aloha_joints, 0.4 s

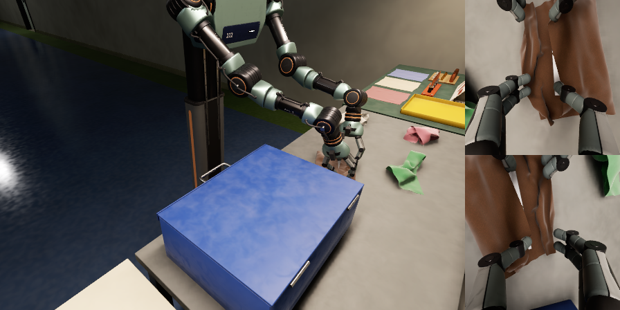R joints 37 -12 43 7 -63 -6, 649 -44 871, 27 31 -91, 94 12 32, 34, tips 0 -26 145, 12 26 147, -12 26 147. L joints 33 -10 50 9 -71 8, 623 70 868, 19 -31 -93, -98 -13 -16, 36, tips 0 26 146, 12 -26 146, -12 -26 147. Torso joints 849. Base. Camera 880 -918 1458, -56 64 -54, 75 66 0
[0.584, -0.174, 0.867, 0.164, -1.238, 0.148, 0.28, 0.000, 0.026, 0.146, 0.012, -0.026, 0.146, -0.012, -0.026, 0.147, 0.644, -0.214, 0.752, 0.128, -1.094, -0.108, 0.27, 0.000, -0.026, 0.145, 0.012, 0.026, 0.147, -0.012, 0.026, 0.147, 0.849, 0.000, 0.000, 0.000]

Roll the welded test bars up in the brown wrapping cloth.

[0.564, -0.179, 0.893, 0.163, -1.269, 0.148, 0.29, 0.000, 0.027, 0.145, 0.012, -0.026, 0.146, -0.012, -0.026, 0.146, 0.618, -0.211, 0.795, 0.132, -1.132, -0.115, 0.30, 0.000, -0.029, 0.146, 0.012, 0.026, 0.147, -0.012, 0.026, 0.147, 0.848, 0.000, 0.000, 0.000]
